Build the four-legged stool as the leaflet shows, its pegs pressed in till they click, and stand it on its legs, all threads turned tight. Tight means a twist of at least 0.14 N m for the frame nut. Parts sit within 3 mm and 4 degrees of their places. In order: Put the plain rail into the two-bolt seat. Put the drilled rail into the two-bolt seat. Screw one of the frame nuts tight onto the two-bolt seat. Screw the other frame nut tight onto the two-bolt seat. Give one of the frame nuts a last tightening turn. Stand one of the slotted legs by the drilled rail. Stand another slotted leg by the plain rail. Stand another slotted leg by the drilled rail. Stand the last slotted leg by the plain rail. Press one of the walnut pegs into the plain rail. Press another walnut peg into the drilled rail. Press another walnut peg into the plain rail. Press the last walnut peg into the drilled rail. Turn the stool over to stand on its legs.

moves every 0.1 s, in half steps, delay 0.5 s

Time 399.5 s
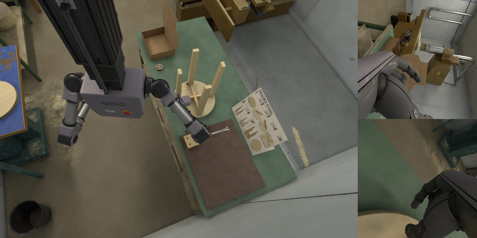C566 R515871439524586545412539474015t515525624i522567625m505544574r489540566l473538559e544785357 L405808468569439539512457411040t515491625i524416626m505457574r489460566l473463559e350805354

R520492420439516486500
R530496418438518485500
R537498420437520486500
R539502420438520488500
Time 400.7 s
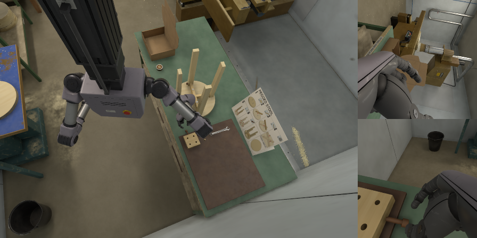C566 R530871402539580454409526468015t515525624i522567625m505544574r489540566l473538559e549788366 L404808468568439539513457411040t515491625i524416626m505457574r489460566l473463559e350805353

hold
hold
R503520500497500497500
R501538501
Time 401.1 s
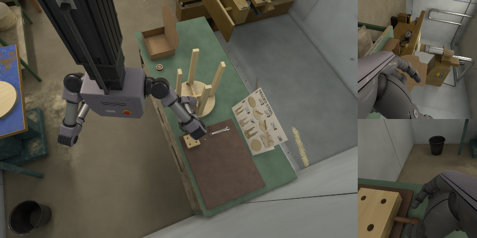C566 R532876400537576446408523469015t515525624i522567625m505544574r489540566l473538559e542797366 L404808468568439539513457411040t515491625i524416626m505457574r489460566l473463559e350805353

R496540501497498500500
R500530500499498499500
R500518500
hold
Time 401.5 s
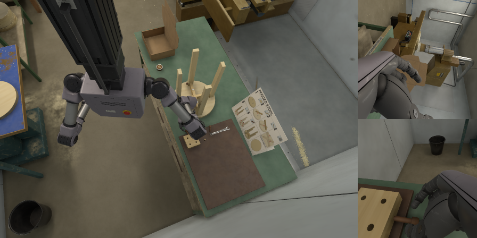C566 R532877400537576446408523469015t515525624i522567625m505544574r489540566l473538559e541797366 L404808467568439539513457411040t515491625i524416626m505457574r489460566l473463559e350805353

hold
Rt500502500
Rt500505500i500497500
hold
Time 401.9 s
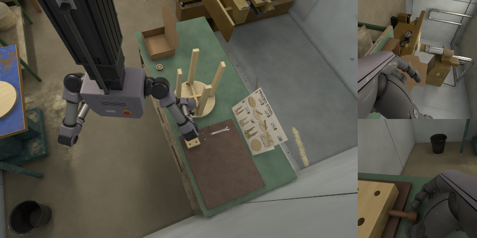C566 R532884400538574445408523468015t515525624i522567625m505544574r489540566l473538559e531806367 L404808468568439539513457411040t515491625i524416626m505457574r489460566l473463559e350805353

Rt500504500i500496500
Rt500504500i500496500
Ri500496500
Rt500504500i500496500
Rt500499500i500501500
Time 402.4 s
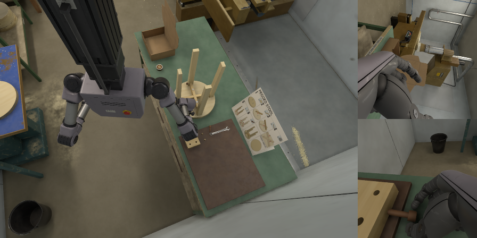C566 R532884400538574445408524468012t515528624i522566625m505544574r489540566l473538559e530807367 L404808467569439539513457411040t515491625i524416626m505457574r489460566l473463559e350805353

Rt501505499i500496499m500500499
Rt501510497i499491497m500500497r500500497l500500497
hold
Rt501505498i500495498m500500497r500500497
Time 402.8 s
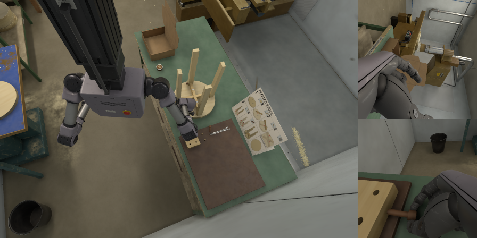C566 R532885400538574445408524468006t515532624i522562625m505544574r489540566l473538559e530807367 L404808468569439539513457411040t515491625i524416626m505457574r489460566l473463559e350805353

Rm500500497r500500497l500500498
Rt501504499m500500497l500500498
Rm500500497r500500497l500500498
R500496500
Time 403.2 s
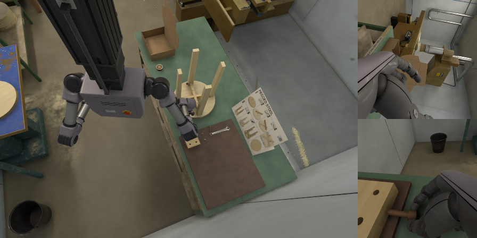C566 R532885400539574445408524468004t515534624i522561625m505544573r489540564l473538558e530807367 L404808468569439539513457411040t515491625i524416626m505457574r489460566l473463559e350805353

R499480501i500496499m500500497r500501498l500501498
R499460504
R500438497499500501500
R495424480496498504500t501507498i499494498m500501499r500501499l500501499
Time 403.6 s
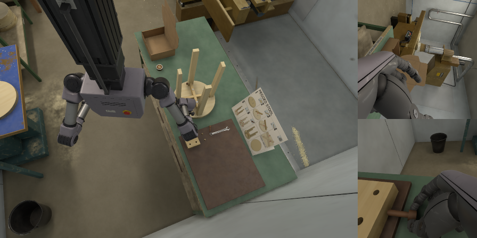C566 R532885400539574445408524468004t515533624i522561625m505544569r489540561l473538555e530807367 L404808468569439539513457411040t515491625i524416626m505457574r489460566l473463559e350805353

R482440445489496508500t501508498i499492498m500501498l500501499
R472466410481494512500t501509497i499491497r500501498l500501499
R471484392477496517500t502511497i499490497r500501498l500501499
R479490387476500521500t502509497i499491497m500500499
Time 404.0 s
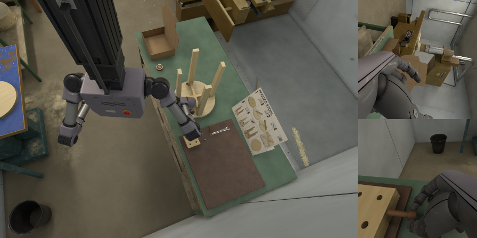C566 R531878400539574445408524468004t515533624i522561625m505544566r488541559l473539553e534804366 L404808468569439539513457411040t515491625i524416626m505457574r489460566l473463559e350805353

R500498388474506528500t503510497i499490497r500501499l500500499
R524506393474514534500t503511497i499488496
R562508417480528536500t503512496
R597504448487540535500t503513496i499487495
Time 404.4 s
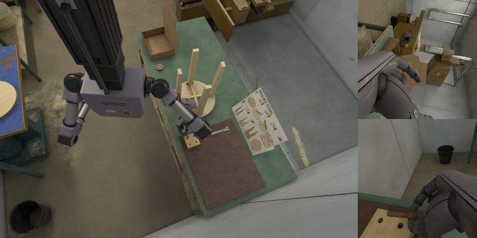C566 R527867386536571440409514462004t514534624i522561625m505545564r488542557l472540552e547787363 L404808468569439539512457411040t515491625i524416626m505457574r489460566l473463559e350805353

R615498495502544523500
R613496530515540510500t503511497i499489496
R605492557521532499500t502509497i499491497
R594490571521526493500t503511497i499490497
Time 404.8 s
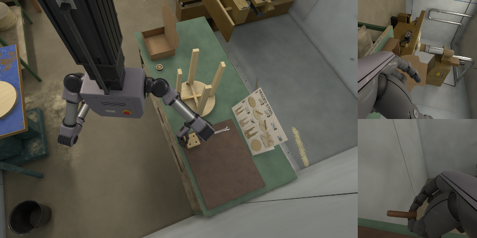C566 R528867361515564425406486469004t514534624i522560625m505545563r488543556l472540551e549779359 L404808467569439539513457411040t515491625i524416626m505457574r489460566l473463559e350805353

R582488582521520490500t503513496i499488496
R571486587520514489500
R568484590519510488500i499487495
R564484591520510486500
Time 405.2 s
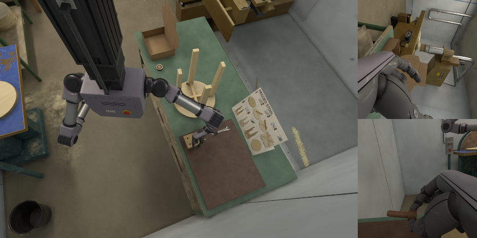C566 R551867362483568428404473497004t514534624i522560625m505545563r488543556l472540551e562770374 L404808467569439539513457411040t515491625i524416626m505457574r489460566l473463559e350805353

R561482594520508486500
R561482594521508485500
R557480593520508483500t503512497i499489496
R555478591521508482500t503513496i499487495
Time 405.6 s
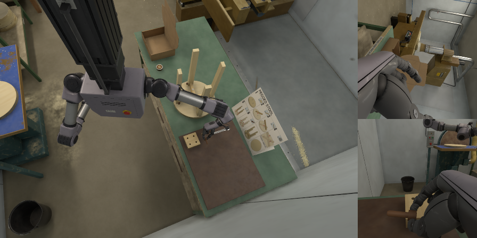C566 R569864381480579443402480507004t515534624i522560625m505545563r488543556l472540551e568764387 L404808468569439539513457411040t515491625i524416626m505457574r489460566l473463559e350805353

R555476594524508482500
R557476596524508482500
R554474593523508481500
R552472594526508478500
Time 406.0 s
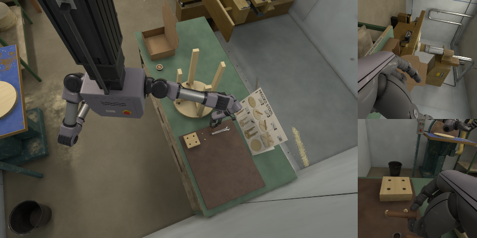C566 R582860402486589457401490511004t514534624i522560625m505545563r488543556l472540551e570760397 L404808468569439539513457411040t515491625i524416626m505457574r489460566l473463559e350805353

R554472596529508478500
R550474588526508481500
R530486554516506488500
R511496517
